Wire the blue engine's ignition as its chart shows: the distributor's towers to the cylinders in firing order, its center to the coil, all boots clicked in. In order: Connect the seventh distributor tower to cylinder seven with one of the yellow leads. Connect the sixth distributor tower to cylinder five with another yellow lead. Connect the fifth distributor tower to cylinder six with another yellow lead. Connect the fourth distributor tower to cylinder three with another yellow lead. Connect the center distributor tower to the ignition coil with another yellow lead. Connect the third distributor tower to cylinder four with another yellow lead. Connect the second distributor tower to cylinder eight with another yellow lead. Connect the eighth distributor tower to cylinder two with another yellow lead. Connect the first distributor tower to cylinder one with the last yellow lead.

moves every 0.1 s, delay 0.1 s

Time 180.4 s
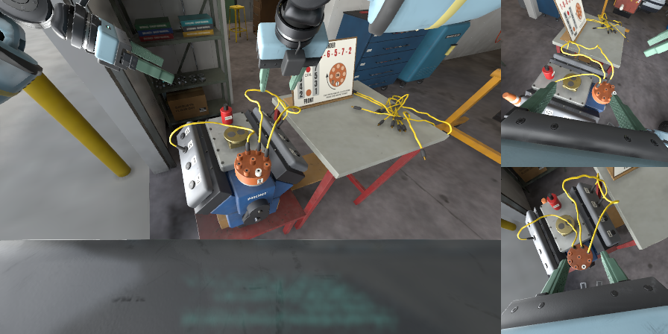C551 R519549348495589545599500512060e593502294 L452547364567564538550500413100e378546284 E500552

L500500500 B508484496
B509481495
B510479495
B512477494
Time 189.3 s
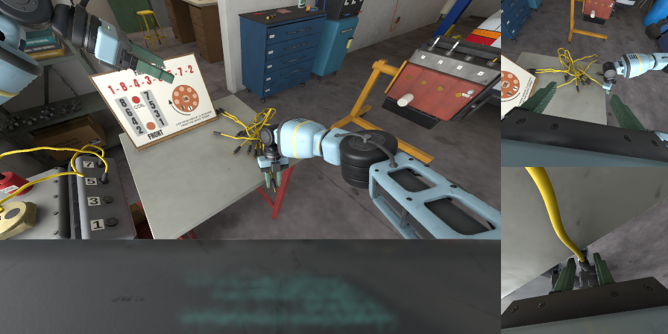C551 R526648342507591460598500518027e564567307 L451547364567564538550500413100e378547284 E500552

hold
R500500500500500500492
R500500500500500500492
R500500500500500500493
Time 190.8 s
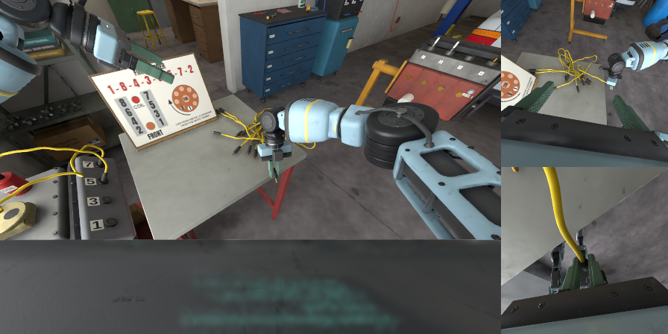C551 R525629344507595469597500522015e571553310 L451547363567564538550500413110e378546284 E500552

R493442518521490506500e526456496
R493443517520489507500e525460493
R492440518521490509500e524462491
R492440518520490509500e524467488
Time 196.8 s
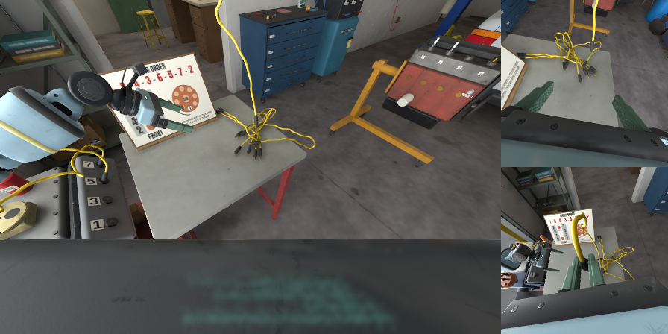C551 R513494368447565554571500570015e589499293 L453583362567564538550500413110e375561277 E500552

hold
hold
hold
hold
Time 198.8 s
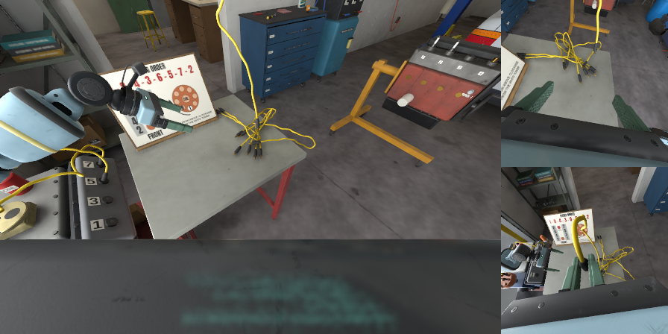C551 R513494368447565554571500570015e589499293 L453583362567564538550500413110e375561277 E500552

hold
hold
hold
hold
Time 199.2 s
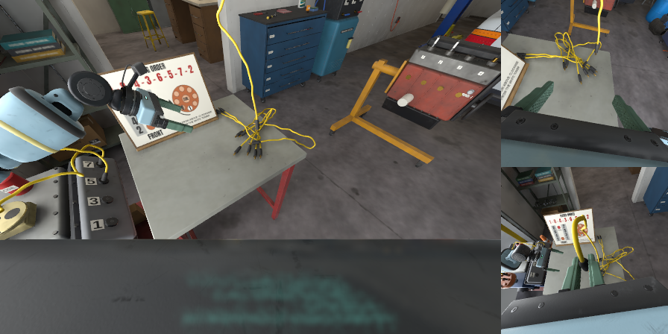C551 R513494368447565554571500570015e589499293 L453583362567564538550500413110e375561277 E500552

hold
hold
hold
L507503503
L516507507
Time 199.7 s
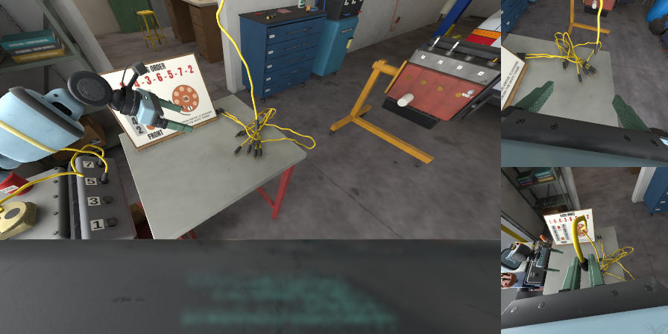C551 R513494368447565554571500570015e589499293 L453583362567564538550500413110e375561277 E500552

L528513512
L538517517
L546520519e531508528
L548520520e534507529
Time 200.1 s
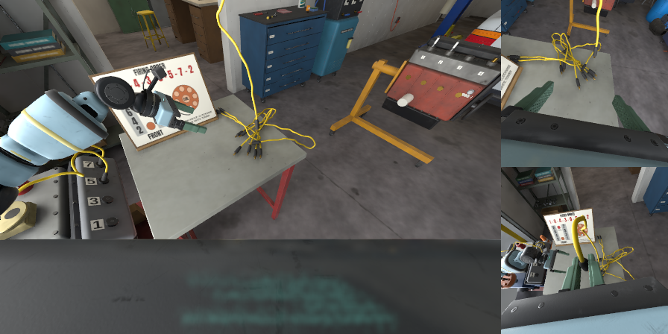C551 R513494368447565554571500570015e589499293 L464588367567564538549500413110e382564285 E500552

L548520521500500500500
L548522520
L545519520
L541519519
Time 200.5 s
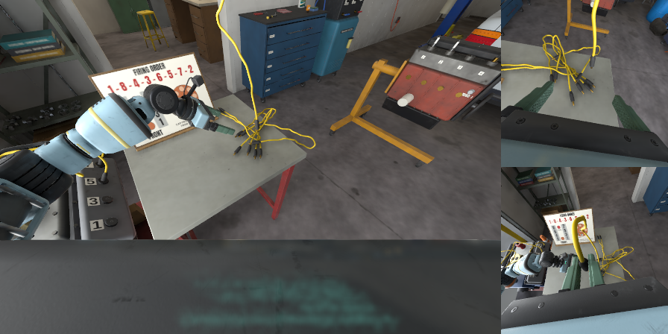C551 R513493368447565554571500570015e589499293 L485597375567564537549500413110e398568296 E500552

L536517518
L530516516500499500460
L525513514500499500460
L521511512500500500460
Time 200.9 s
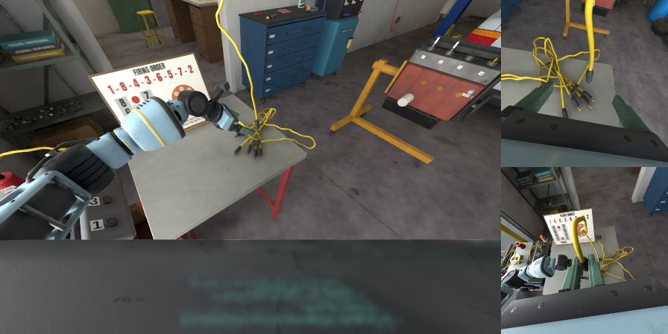C551 R513493368447565554571500570015e589499293 L501604383567564537549499413105e415571302 E500552

L516507510501500500473
L511504507
L507502505
L504501503
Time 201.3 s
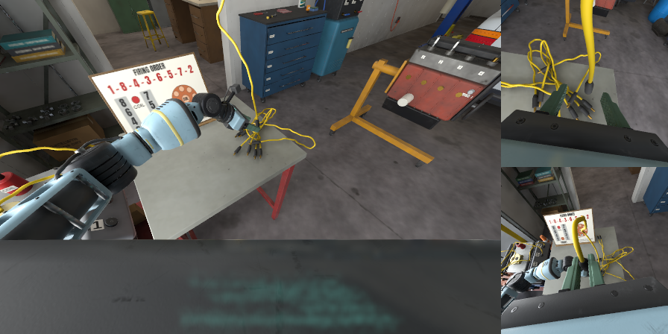C551 R513493368447565554571500570015e589499293 L508608387567564538549500413063e425572305 E500552

hold
hold
hold
L504500500496500498500
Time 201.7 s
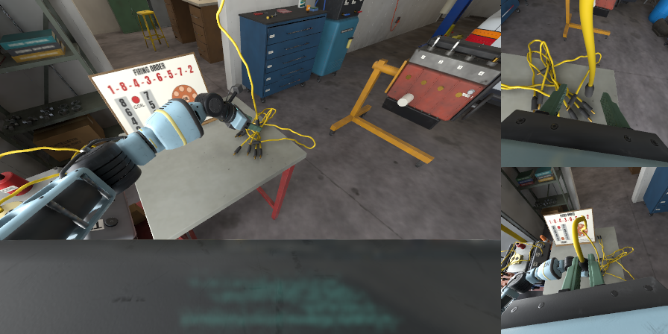C551 R513493368447565554571500570015e589499293 L509608388567564538549500413063e426572305 E500552

L507500499493500496472
L509500499492500494500
L508500499493500494500
L505500499495500497500
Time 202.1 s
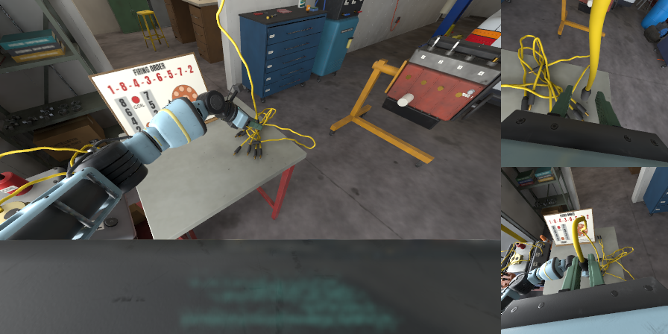C551 R513493368447565554571500570015e589499293 L512608387571563532549489414036e430572306 E500552

L502500500498500499500
L500500500
L499500500500500500465
L499500500
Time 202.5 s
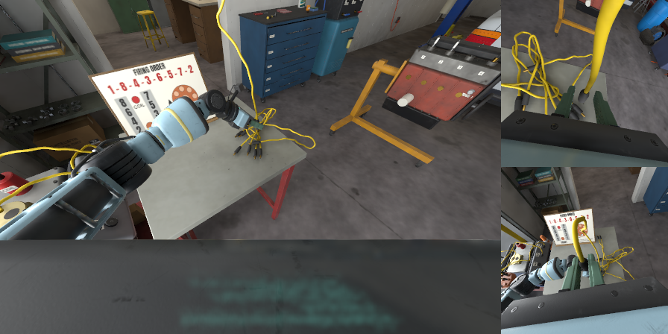C551 R513493368447565554571500570015e589499293 L513608387572562530549485414035e432572306 E500552

L500500500
hold
hold
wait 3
R504505502499503501500 L494494499500498500500e489495500
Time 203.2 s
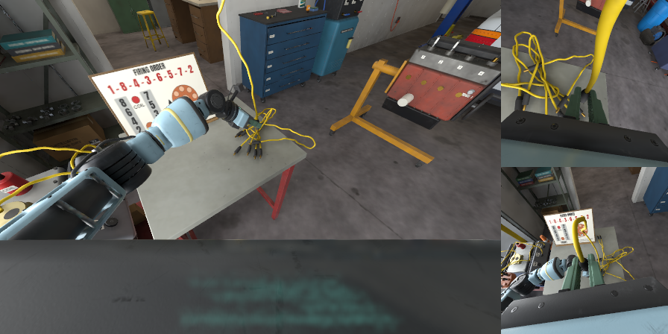C551 R513493368447565554571500570015e589499293 L513608387572562530549485414014e432572306 E500552

R508512504496508503500 L486485498501496501500
R514522507494514506500 L474473498502493501500
R520531510492520508500 L466466496501490502500
R524536511490523510500e521508496 L460459496501489502500
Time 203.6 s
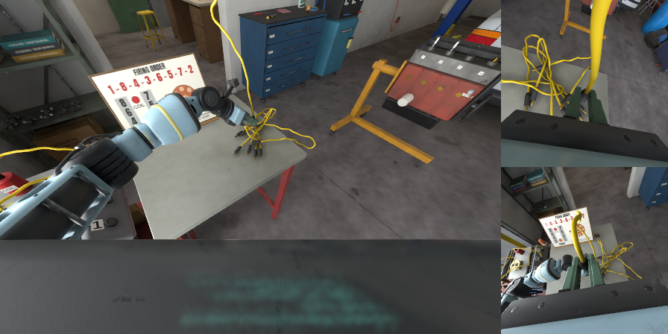C551 R516499370450566557579507561015e593500293 L507602387569563535554487417014e423569305 E500552

R526537511490524511500e520507495 L459457495502488502500
R526538511492525512500 L457456494502488502500
R526539512493526513500 L457456494502488503500
R526538512494525514500 L457457495501488503500
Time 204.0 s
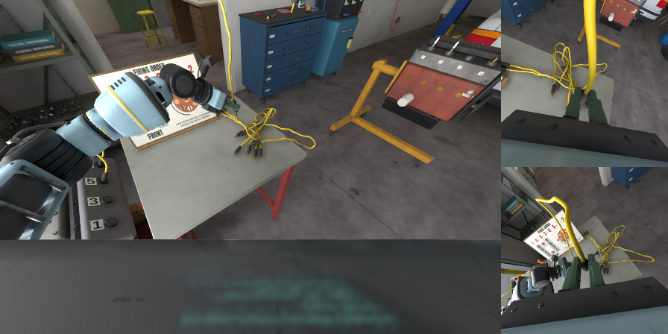C551 R527515375461566564592528528015e602505291 L489584385560564549568491428014e405561302 E500552

R526538512496525515500 L458457495501488503500e473474488
R526538512498525515500 L458457495501488503500
R526537512499525514500e513511497 L458457495501488502500
R525536512500524514500e510510498 L458458495501488502500
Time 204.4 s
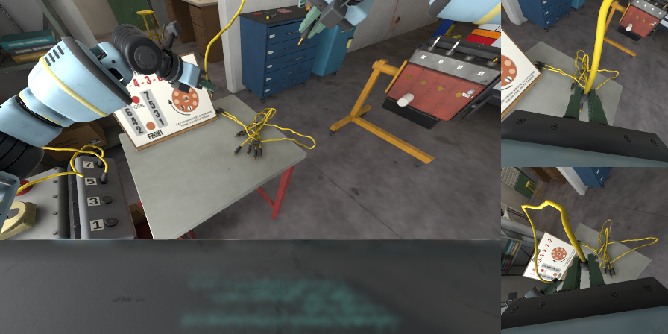C551 R538531380472563572587548492015e610511290 L471565383547565560581496441014e393550296 E500552

R523532510501523513500 L461461495501488503500
R517523507502517510500 L471469496500491502500
R512517505501511507500 L481482497500495501500
R506508503501506504500 L491492499
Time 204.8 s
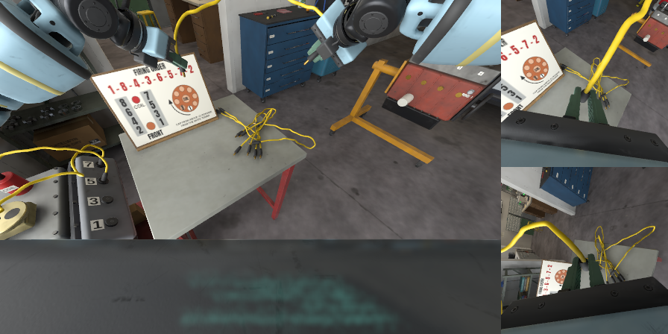C551 R547545385484559579570563467015e613516289 L455549381534566567589499455014e387542292 E500552

L497497500500499500500
hold
R500499500
hold
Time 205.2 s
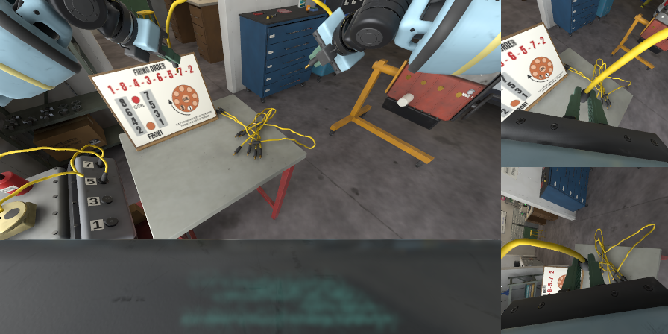C551 R549547385486558581566566464015e614517290 L452547381533566568590499457014e386541291 E500552

hold
hold
hold
hold
